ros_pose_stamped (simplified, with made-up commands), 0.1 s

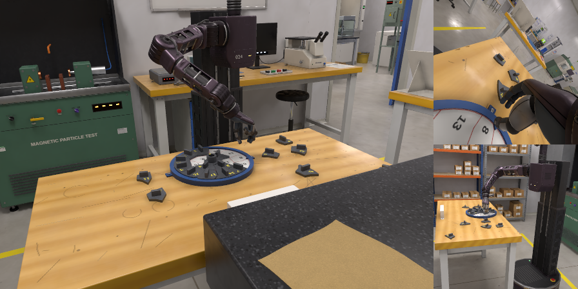R 433 -241 72, 13 -5 -99, 23 97 -2, 25, tips 13 21 104, 20 58 105, 5 59 106, -8 34 55, -18 33 48. Base. Camera 1317 -934 497, -78 50 -36, 55 83 -3
pose: {position: {x: 0.4333, y: -0.2414, z: 0.0717}, orientation: {x: 0.116, y: 0.991, z: -0.018, w: 0.070}}
gripper: {position: 0.0248}
thumb: {thumb_x: 0.0130, thumb_y: 0.0211, thumb_z: 0.1042}
index: {index_x: 0.0203, index_y: 0.0584, index_z: 0.1055}
middle: {middle_x: 0.0051, middle_y: 0.0586, middle_z: 0.1055}
ring: {ring_x: -0.0084, ring_y: 0.0340, ring_z: 0.0545}
little: {little_x: -0.0181, little_y: 0.0330, little_z: 0.0481}
base: {forward: 0.0000, left: 0.0000, turn_left: 0.000}

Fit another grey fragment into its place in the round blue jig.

pose: {position: {x: 0.4505, y: -0.2000, z: 0.0719}, orientation: {x: -0.032, y: 0.999, z: -0.005, w: 0.037}}
gripper: {position: 0.0246}
thumb: {thumb_x: 0.0131, thumb_y: 0.0210, thumb_z: 0.1042}
index: {index_x: 0.0203, index_y: 0.0584, index_z: 0.1050}
middle: {middle_x: 0.0050, middle_y: 0.0585, middle_z: 0.1056}
ring: {ring_x: -0.0084, ring_y: 0.0340, ring_z: 0.0548}
little: {little_x: -0.0179, little_y: 0.0330, little_z: 0.0484}
base: {forward: 0.0001, left: 0.0000, turn_left: 0.000}
